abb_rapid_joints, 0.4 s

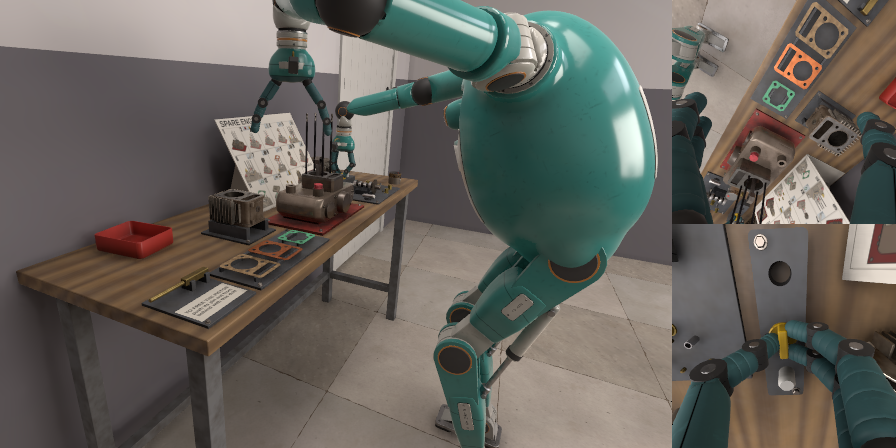R joints 84 53 -70 46 88 -74 10, 627 -380 729, 0 0 -100, 100 1 0, 3, tips 0 -11 145, 12 9 147, -12 9 147. L joints 89 87 -51 114 101 -96 -100, 444 305 973, 0 -1 -100, 87 50 0, 126, tips 0 75 145, 12 -74 147, -12 -74 147. Torso joints 419. Base. Camera 7 1038 1063, 39 -86 -33, -91 -42 4
T_ROB_R: MoveAbsJ [83.9,53.3,-69.9,46.1,88.1,-74.1,9.9], vmax, fine, tool0;
T_ROB_R: g_MoveTo 3.0;
T_ROB_R: Set_thumb [0.0,-11.0,144.9];
T_ROB_R: Set_index [11.5,9.0,146.7];
T_ROB_R: Set_middle [-11.5,9.2,146.5];
T_ROB_L: MoveAbsJ [88.7,87.4,-51.4,114.1,101.3,-96.4,-99.9], vmax, fine, tool0;
T_ROB_L: g_MoveTo 126.1;
T_ROB_L: Set_thumb [0.0,75.1,145.5];
T_ROB_L: Set_index [11.5,-74.0,146.6];
T_ROB_L: Set_middle [-11.5,-74.0,146.6];
Set_torso [419.5];
Set_base [0.0,0.0,0.0];

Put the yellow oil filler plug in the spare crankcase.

T_ROB_R: MoveAbsJ [84.3,60.8,-65.5,65.9,85.2,-80.3,17.5], vmax, fine, tool0;
T_ROB_R: g_MoveTo 0.0;
T_ROB_R: Set_thumb [0.0,0.6,139.2];
T_ROB_R: Set_index [11.5,-0.8,142.8];
T_ROB_R: Set_middle [-11.5,-0.5,142.7];
T_ROB_L: MoveAbsJ [88.7,87.4,-51.4,114.0,101.3,-96.4,-99.9], vmax, fine, tool0;
T_ROB_L: Set_thumb [0.0,75.1,145.4];
Set_base [0.1,0.0,0.0];
